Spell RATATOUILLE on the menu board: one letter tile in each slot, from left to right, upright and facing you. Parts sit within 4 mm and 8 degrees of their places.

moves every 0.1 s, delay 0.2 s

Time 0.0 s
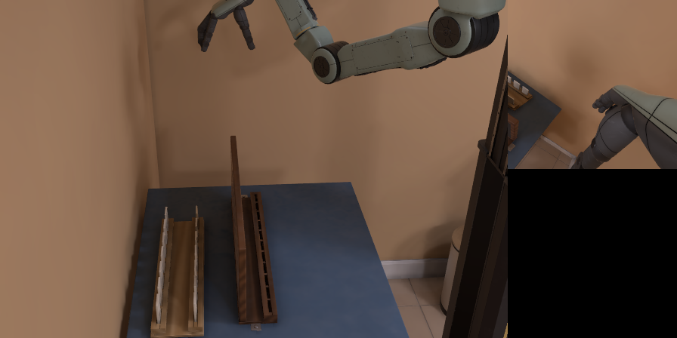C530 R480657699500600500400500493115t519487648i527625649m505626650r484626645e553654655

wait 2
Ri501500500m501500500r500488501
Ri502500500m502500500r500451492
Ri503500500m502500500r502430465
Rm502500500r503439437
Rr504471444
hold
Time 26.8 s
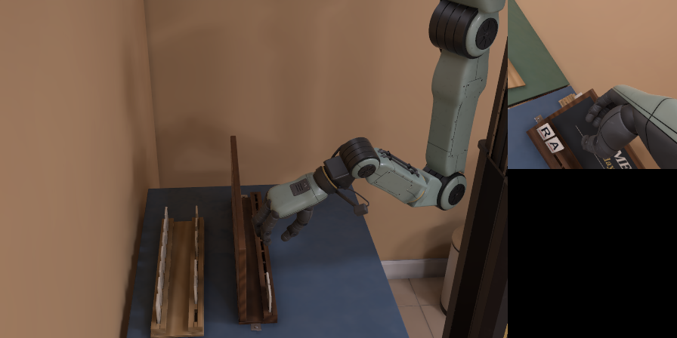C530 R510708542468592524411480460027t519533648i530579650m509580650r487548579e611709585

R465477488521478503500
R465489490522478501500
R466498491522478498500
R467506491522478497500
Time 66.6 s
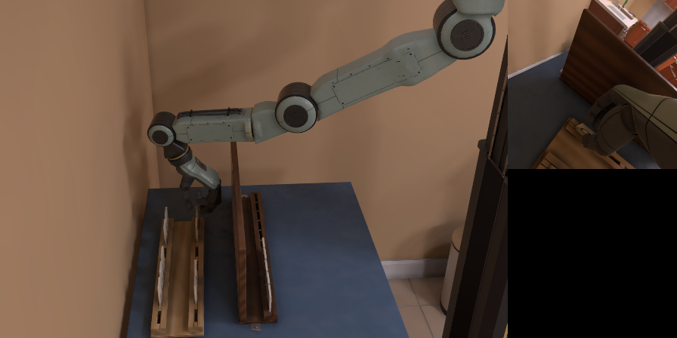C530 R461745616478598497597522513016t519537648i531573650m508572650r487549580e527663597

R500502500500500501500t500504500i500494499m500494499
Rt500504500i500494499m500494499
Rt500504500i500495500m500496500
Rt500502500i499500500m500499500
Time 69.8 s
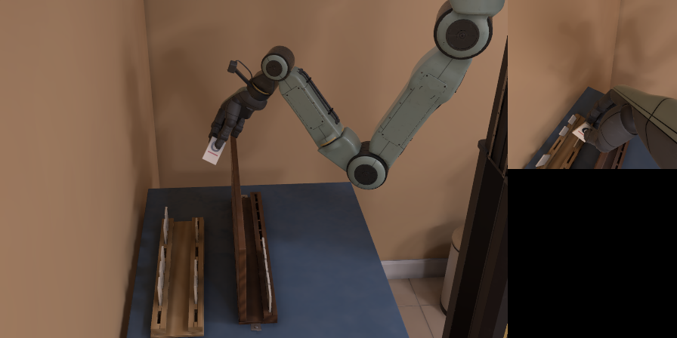C530 R480690614460579453459531586001t519544648i531565650m508564650r487551568e576702597

R530497486517475506500
R530504486518475505500
R528514485518475503500
R526523484519476501500
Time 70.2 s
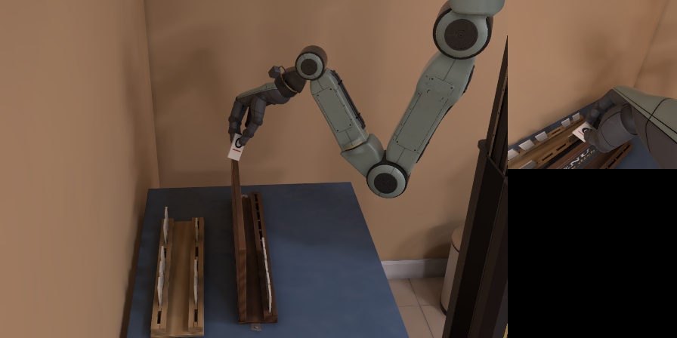C530 R494687608468586461426503567001t519544648i531565650m508564650r487551568e590706594

R523534484519476500500
R519544483518476499500
R515552482517477498500
R510555483516479498500
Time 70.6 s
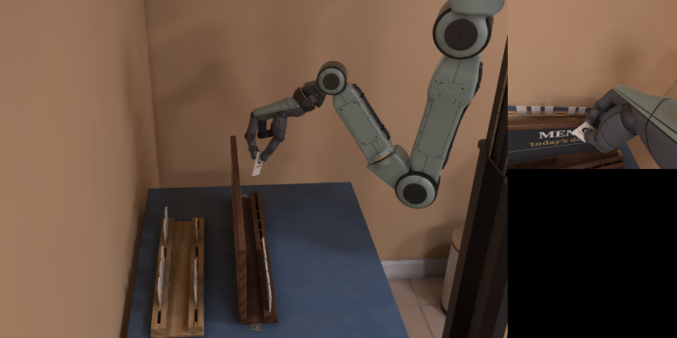C530 R506700602479595478407487533001t519544648i531565650m508564650r487551568e609709586

R504556485514482499500
R499556487511486499500
R495548489506491499500
R493538492503495500500
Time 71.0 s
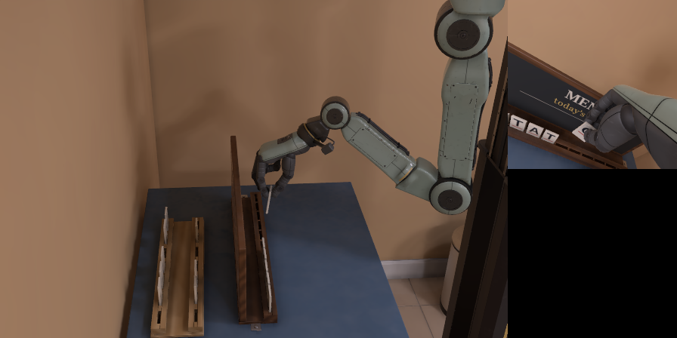C530 R510725595485599496401485500001t519544648i531565650m508564650r487551568e624708582

R493528495
R494519496
R496509498
hold
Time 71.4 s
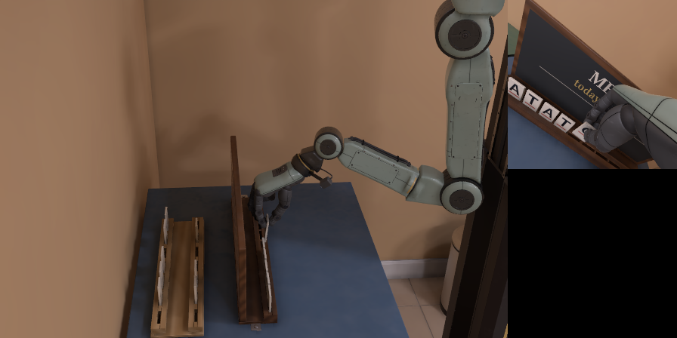C530 R507740592486599499401486493001t519544648i531565650m508564650r487551568e626708583

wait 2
R500500500
hold
R500502500501498500500
R500503501502496500500
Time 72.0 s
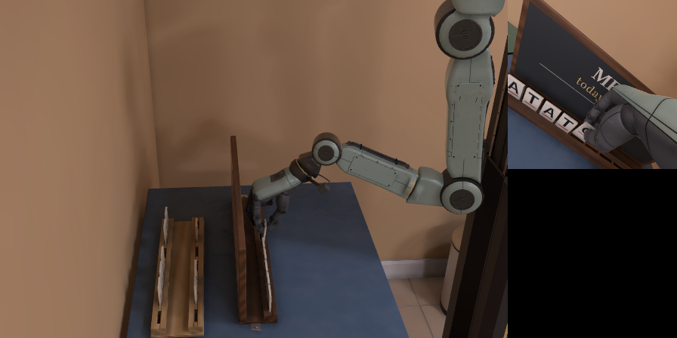C530 R506742592486599499401486493001t519544648i531565650m508564650r487551568e626708583

R500503501
R500504500
R500505500
R500506500
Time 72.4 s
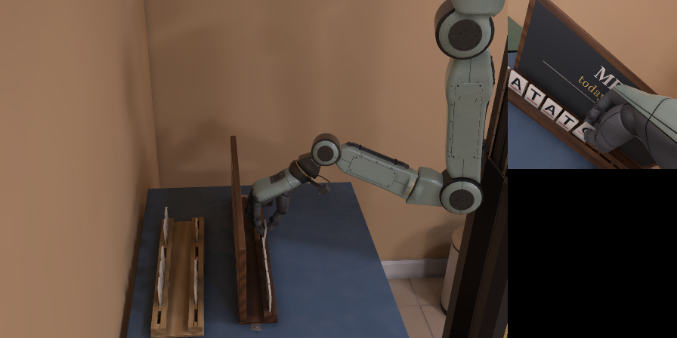C530 R506743592486599500402486490001t519544648i531565650m508564650r487551568e626708582

R499507500
R497508500
R496508500
R497507500
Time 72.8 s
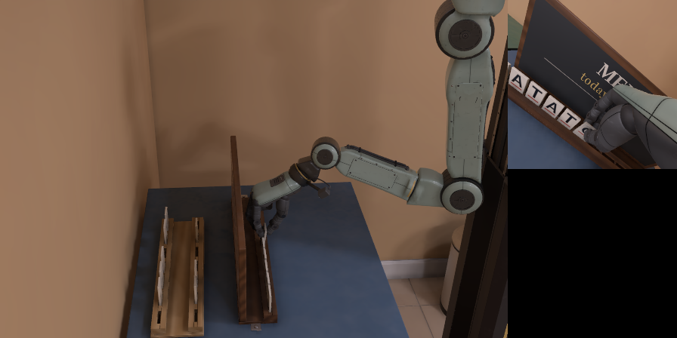C530 R506746592486599500402486490001t519544648i531565650m508564650r487551568e626708582

hold
hold
Rt500507498m500494497r499501500
hold
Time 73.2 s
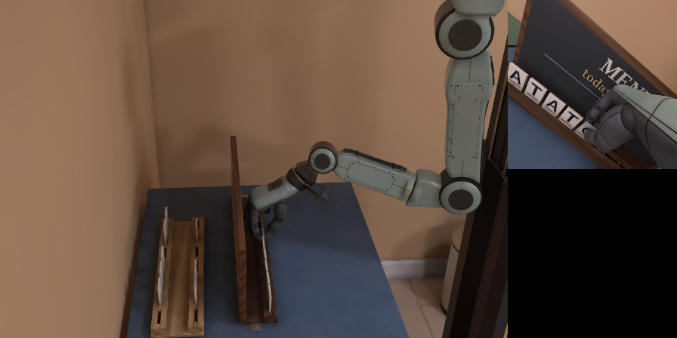C530 R505748592486599500402486490001t519544648i531565650m508564650r487551568e626708583

Rt500505499i499496499m499496498r500501500
R501499500t500502500i500499500m499499500r501500500
Rt500499500i500501500m499500500r501499500
R501499500500500501500m500501500
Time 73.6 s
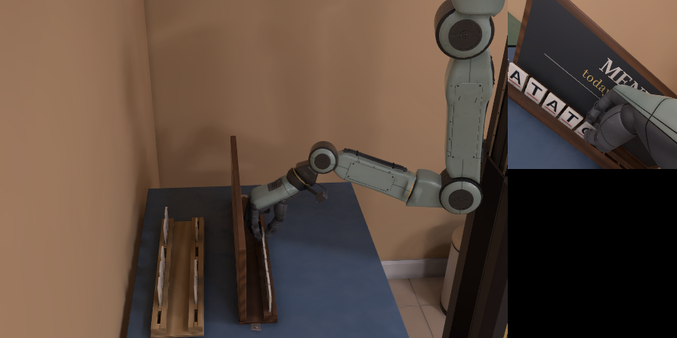C530 R505748592486599500402486490001t519544648i531565650m508564650r486552568e626708583

Ri500501500
R500500500500500501500t500499500i500501500m500502500
R500500500t500497500i500503500m500503500
R501500500500500501500t500492500i500509500m500509500r500499503
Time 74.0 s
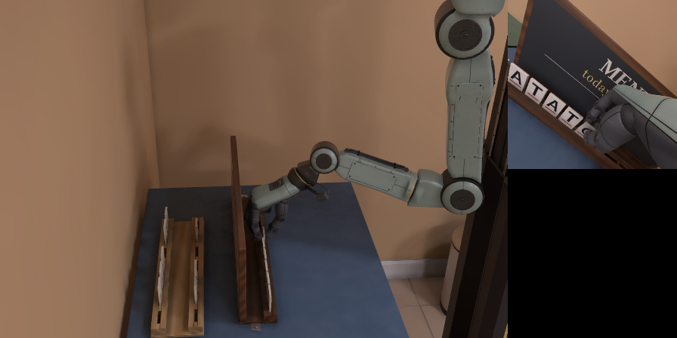C530 R505748592485599500402485490004t519542648i531566650m508565650r487551568e627708582

R501499500t500490500i500512500m500512500r500499506
R501493500m500511500r500497508
R502486500t500496500r500499507
R505478500t500500501i500502500r500499506
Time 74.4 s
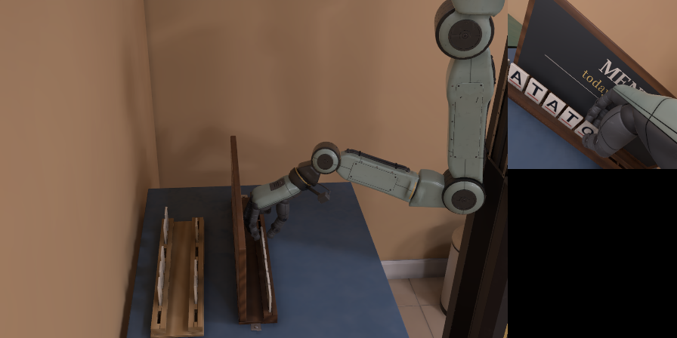C530 R506747592484599500402484490025t519533648i531577650m508577650r487549573e627708582

R507471499500499500500
R509460498503495501500
R510450495506492501500
R506445490509487503500
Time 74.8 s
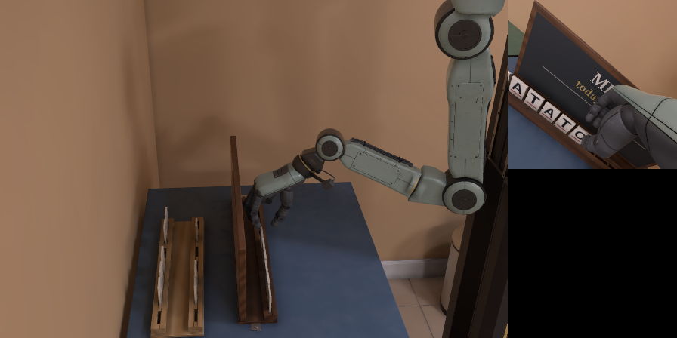C530 R509733592483598502402483486027t519533649i531579650m508579650r487548579e627708582

R499444486513482506500
R489449482516479508500r500500501
R479456479518477508500
R472465478519476507500
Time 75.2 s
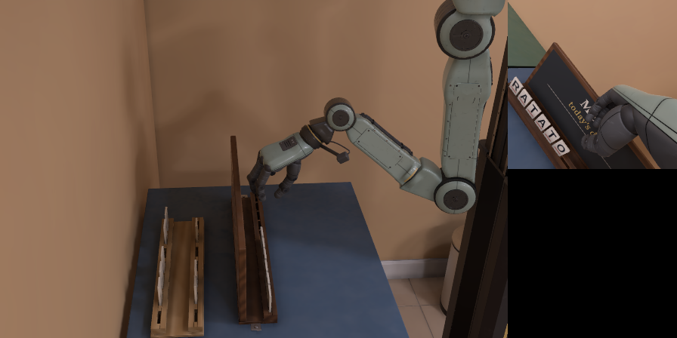C530 R508709587472595515411480459027t519533649i531579650m508579650r487548579e619709584

R467475478519475506500
R464486478520475504500
R463495478520476501500
R464504479520477498500
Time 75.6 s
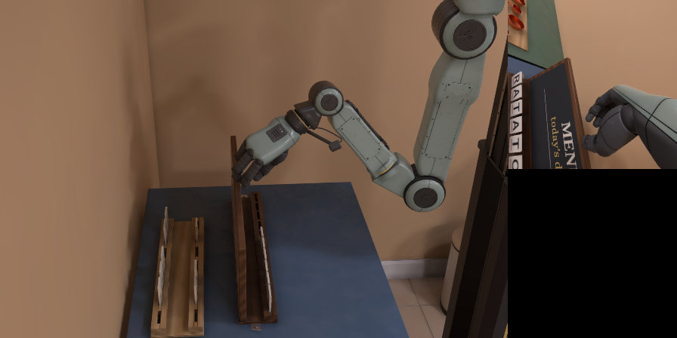C530 R493697578455585529434491425027t519533649i531579650m508579650r487548580e598708586

R465511479520476497500
R468516480519476495500
R470519481518476494500
R473522482518476493500
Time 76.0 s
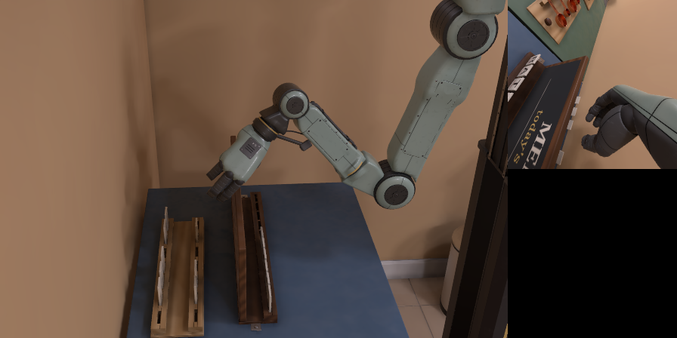C530 R478701569447577537466521408027t519533649i531579650m508579650r487548580e579704582

R474523482518476492500
R475523482516475491500
R477524483515474491500
R479524483514474491500
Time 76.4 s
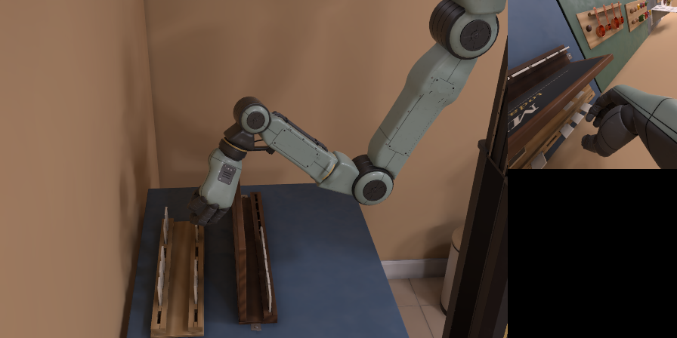C530 R465711560443573537505548412027t519533649i531579650m508579650r487548580e565697577

R480523484513473491500
R481522484512472492500
R483522484511472492500
R484522485511472492500
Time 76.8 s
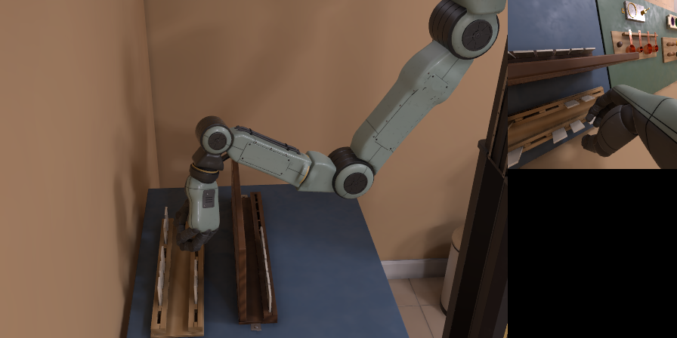C530 R456722553439574528545561435027t519533649i531579650m508579650r487548580e552689572

R485521486510472492500
R487519485508472493500
R488517486506472494500
R490515488505475494500
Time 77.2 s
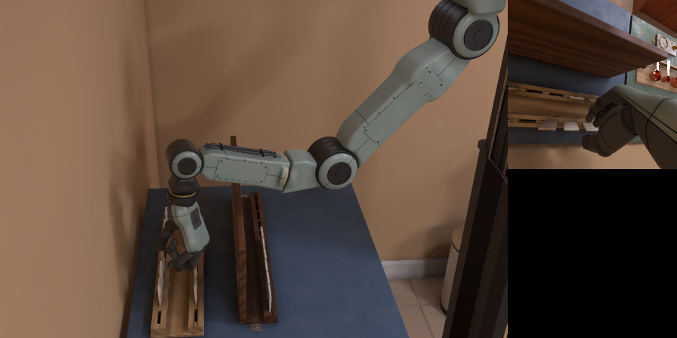C530 R449732545439578513573562471027t519533649i531579650m508579650r487548580e541678565

R492512491504480495500
R495508493502485497500
R497505495501489498500
R499503498501494499500
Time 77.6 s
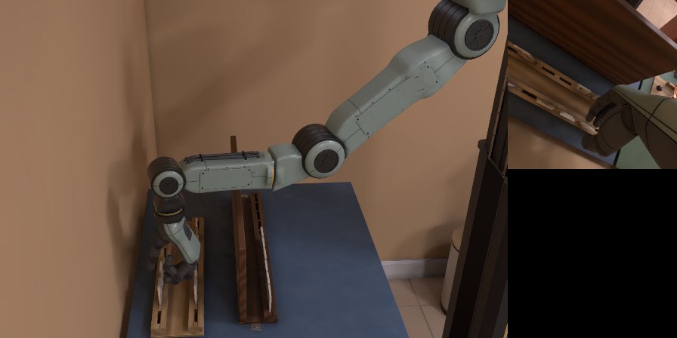C530 R445738540443582499582557501027t519533649i531579650m508579650r487548580e534669561

hold
hold
hold
R500509500t500505500i500497500m500497500
R500518500t500507500i500495500m500495500
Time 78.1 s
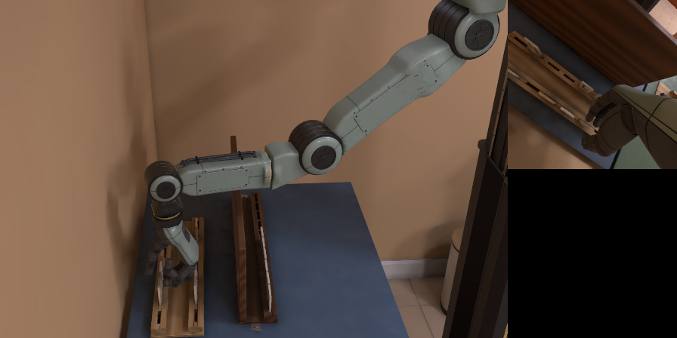C530 R445739539444583496583556506027t519533649i531579650m508579650r487548580e533667561

R501520500m500495500
R501518500t500506500i500495500m500495500
R501512500t500506500i500495500m500495500
R501506500t500506500i500495500m500495500
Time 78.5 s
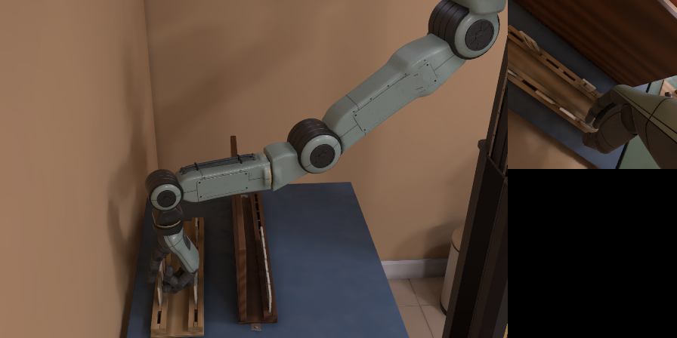C530 R445746539444583497583556505016t519539649i531574650m508575650r487548580e532666560

R502502500t500506500i500495500m500495500
R502501500t500503499i500499500m500499500
R501501500t501506498i499498499m500498499r500500499
Rt501510496i499497498m500497497r500500496
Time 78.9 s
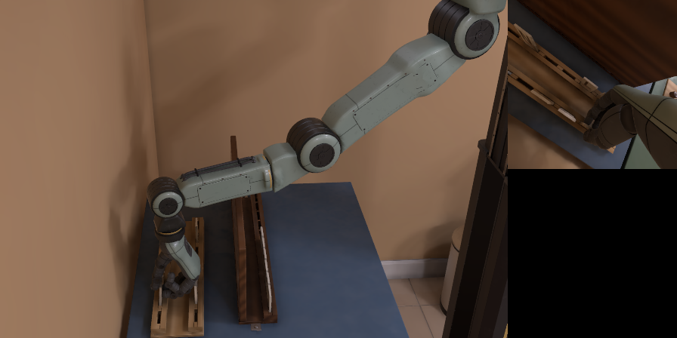C530 R446748539444583496583556505007t519544650i531570650m508570651r487548580e533666560

R500500500t501510496i499495498m500495497
R500499500r500500496
R501492500r500500496
R501483500t501507498
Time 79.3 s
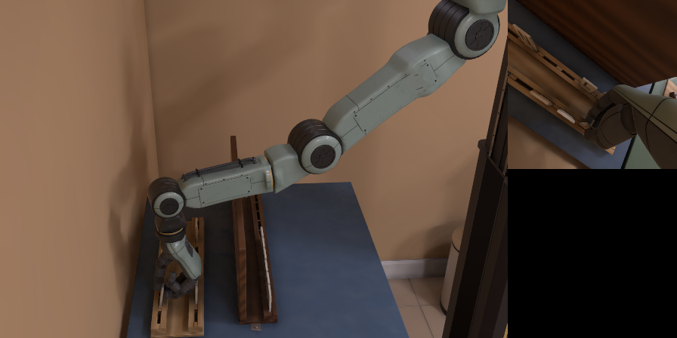C530 R447749539445583496583556505003t520548648i531570650m508570649r487548576e533667560

R499474500500500501500r500500497
R497468501500501502500t500505499r500501497
R499470504498506504500
R501473508496510507500r500501497
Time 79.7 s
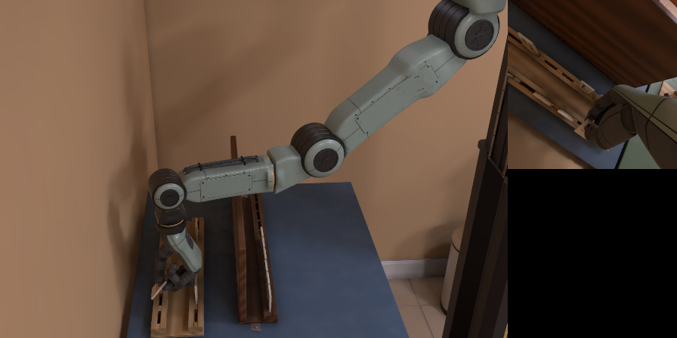C530 R446740539443582496582557505001t520549648i531569649m508569649r487548572e535670561

R502475510495511508500
R504476511494513508500t501506498i499496499r499501498
R509477513492516509500
R513479515491518509500
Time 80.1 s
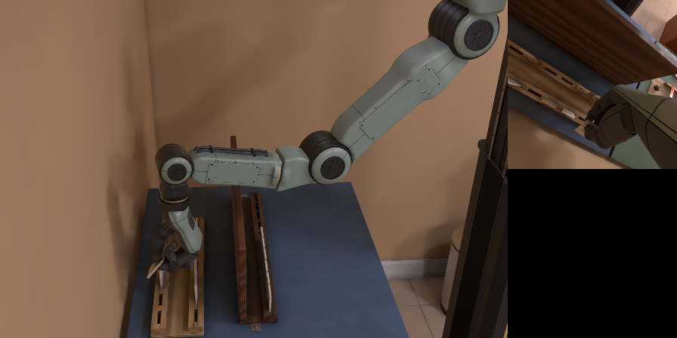C530 R446727543435576500576564490001t520548648i531569649m508569649r487549569e542678565

R516479518490519508500t500506498r500502499
R519477520488521508500
R522476521486523507500
R526476523484524507500
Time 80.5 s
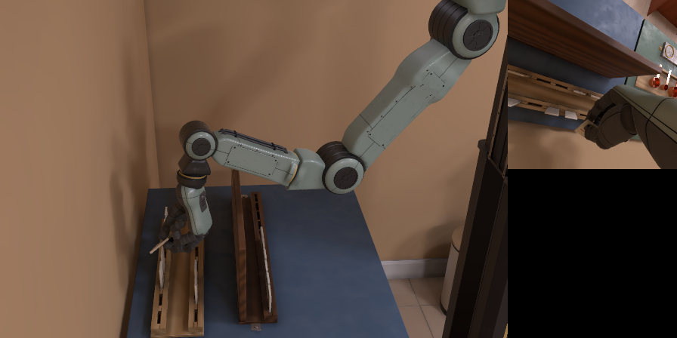C530 R452717550427568509560570461001t519549648i530569650m508569649r486551568e552689572

R528475525483525507500
R530475526482525506500
R531475526481524505500
R531475526480524503500
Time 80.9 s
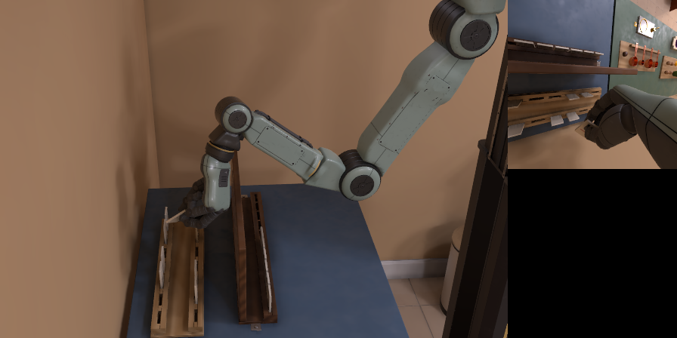C530 R464705561426564520532560427001t519549648i530569650m508569649r486552567e565698580

R532476527480524502500
R533478527480524502500
R533480527479523501500
R533482527479523500500
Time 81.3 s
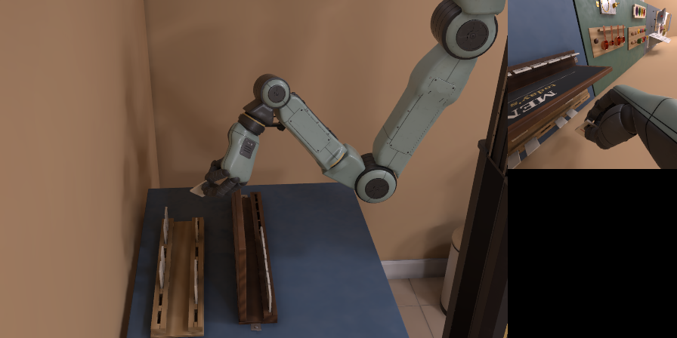C530 R478694573431567526498535406001t519549648i530569650m508569649r486552567e577703586

R532486527479524498500
R530493526479524496500
R527500525480523495500
R524507523481523493500
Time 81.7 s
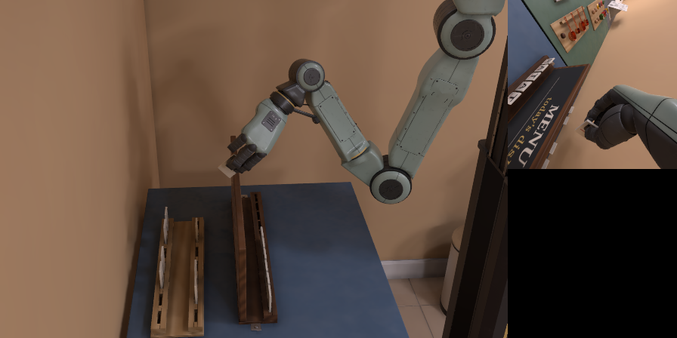C530 R493687585441577526465504407001t519549648i530569650m508569649r486552567e588706591

R521515522481524492500
R518522520482524492500
R515528518483524491500
R512534517484525491500
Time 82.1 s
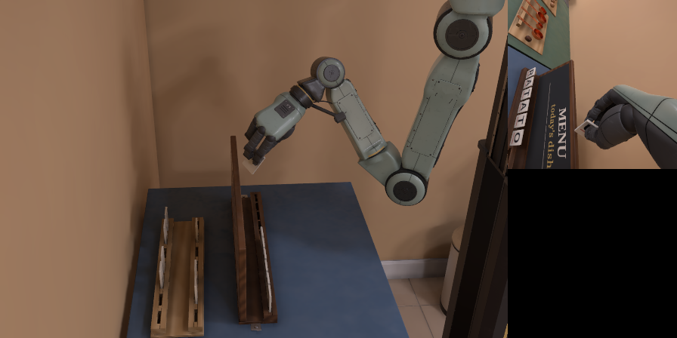C530 R504693595458589518433484427001t519549648i530569650m508569649r486552567e601708590

R509541516485525491500
R506548515487525492500
R503553513489524493500
R498555509491520494500
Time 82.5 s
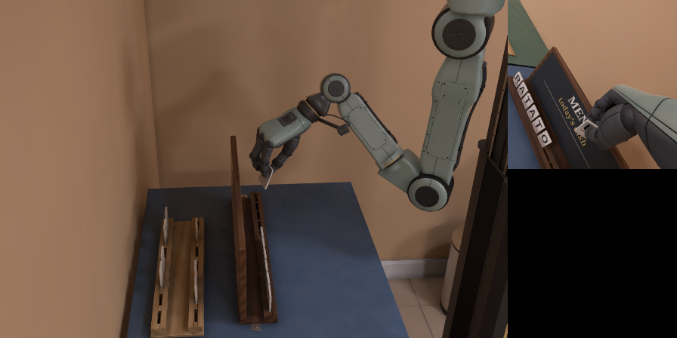C530 R510709602477597507409481462001t519549648i530569650m508569649r486552567e614709585

R493553505494515496500
R491545500497509498500
R491535497500504499500
R493525496501501500500
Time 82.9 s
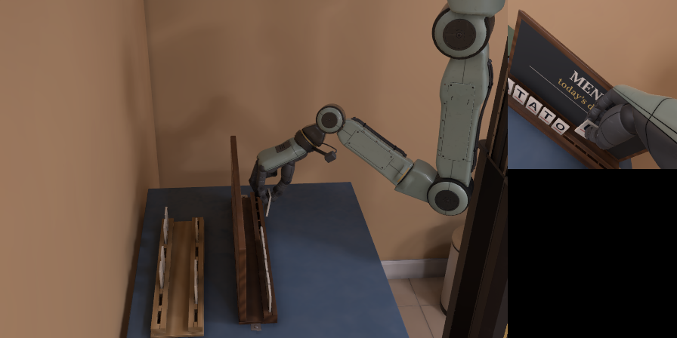C530 R509733605486599499401486491001t519549648i530569650m508569649r486552567e621709582

R495516497
R497507498
Rt500505499i499495498
R500500500
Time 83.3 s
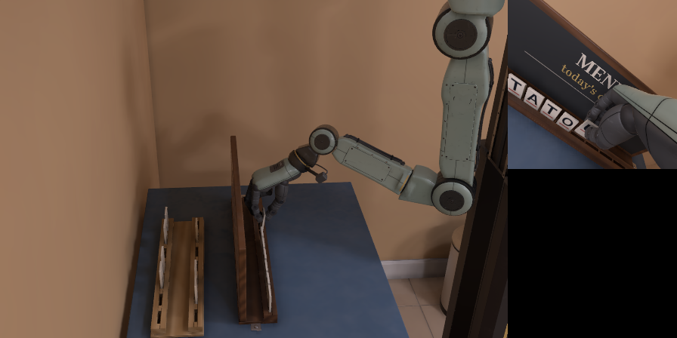C530 R506743604487599499401487493001t519549648i530569650m508569649r486552567e622709582

hold
R501501500
R502503501499501500500
R502505501498501500500
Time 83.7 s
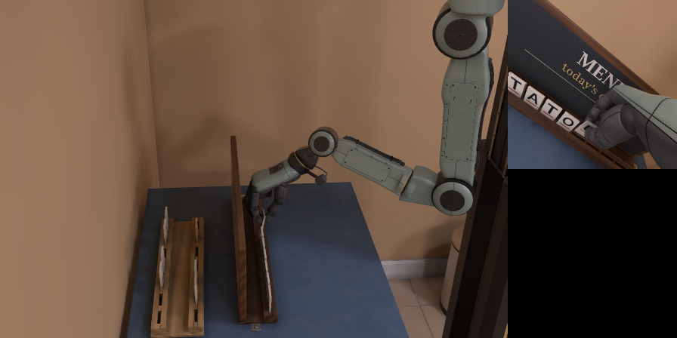C530 R506743604486599499401486493001t519548648i530568649m508569649r486552567e622709582

R501504501
R500504500
R500505500
R500506500
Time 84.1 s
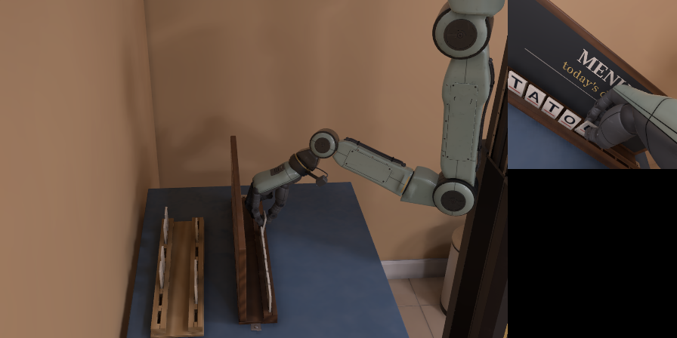C530 R507745604486599498401486494001t519548648i530568649m508569649r486552567e623709581

R498507499
R496508499
R496508500
R498506500
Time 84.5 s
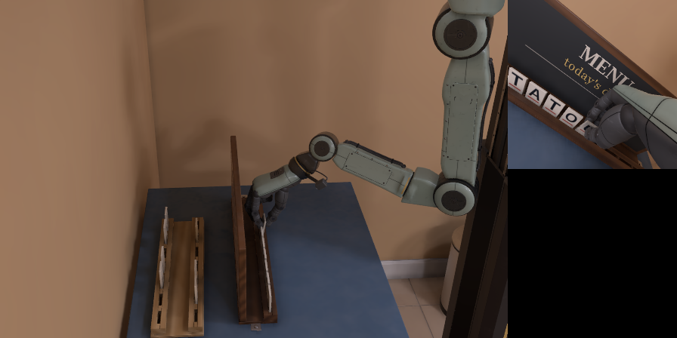C530 R506748604486599498401486494001t519548648i530568649m508568649r486552567e623709581

hold
hold
hold
hold
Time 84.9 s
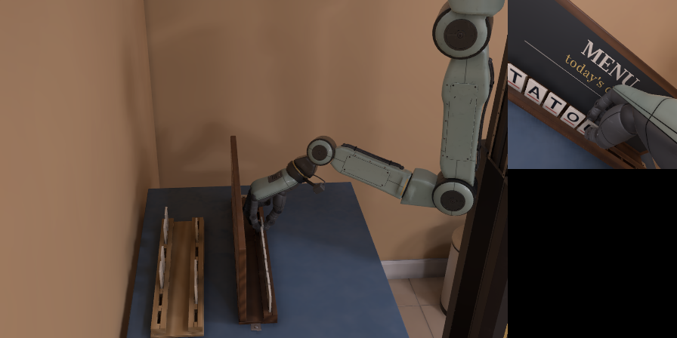C530 R505750604486599498401486494001t519548648i530568649m508568649r486552567e623709581

R500500500t500504499i500498500m500498500
R501499500t500501500i500499500m500499500
R501499500500500501500t500499500i500501500m500501500
hold
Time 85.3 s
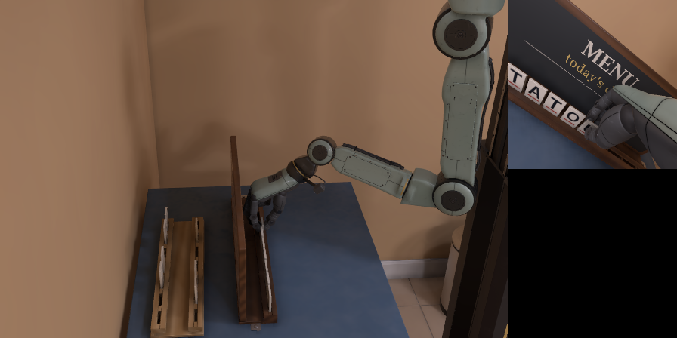C530 R505749604486599498401486494002t519548649i530568650m508569649r486552567e623709581

R500500500500500501500t500499500i500501500m500501500
R500500500500500501500t500499500i500501500m500501500
R501500500500500501500t500496500i500504500m500504500
R501499500t500490500i500508500m500508500r500498505
